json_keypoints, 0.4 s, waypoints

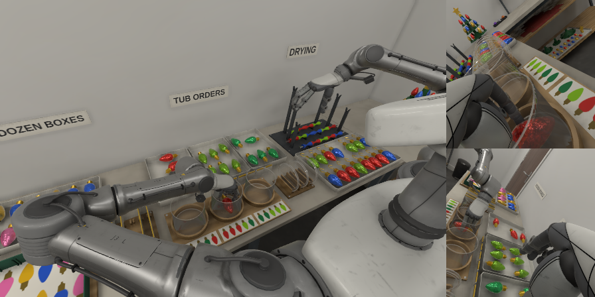R 518 -312 314, 7 16 -99, 38 91 17, 104, tips 9 -10 133, 25 112 135, 7 113 135, -11 113 131. L 457 79 38, -1 -9 -100, 11 99 -9, 22, tips 14 -24 134, 17 -75 135, 7 -49 67, -11 -46 60. Base. Camera 31 328 685, 69 -37 -62, -46 -89 2
{"right": {"points": [509.6, -330.7, 432.7, 494.3, -368.3, 304.0, 540.9, -255.7, 324.9], "thumb": [8.8, -10.0, 133.1], "index": [24.9, 112.3, 134.9], "middle": [6.5, 112.7, 135.3], "ring": [-11.4, 113.1, 131.3]}, "left": {"points": [457.9, 90.3, 157.0, 458.9, 99.6, 35.6, 454.1, 58.4, 39.5], "thumb": [14.2, -23.8, 134.1], "index": [17.1, -74.5, 135.0], "middle": [6.8, -48.8, 67.4], "ring": [-10.8, -46.2, 60.0]}, "base": [0.0, 0.0, 0.000]}

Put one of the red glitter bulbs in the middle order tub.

{"right": {"points": [509.7, -330.6, 432.9, 494.4, -368.3, 304.1, 541.0, -255.6, 325.1], "thumb": [8.8, -9.9, 133.1], "index": [24.9, 112.2, 134.9], "middle": [6.5, 112.7, 135.4], "ring": [-11.4, 113.0, 131.4]}, "left": {"points": [457.8, 90.3, 159.0, 458.8, 98.3, 37.7, 454.3, 59.7, 41.4], "thumb": [14.1, -22.8, 134.3], "index": [17.1, -75.6, 135.0], "middle": [6.9, -48.1, 68.1], "ring": [-10.7, -45.1, 61.0]}, "base": [0.7, 0.1, 0.000]}
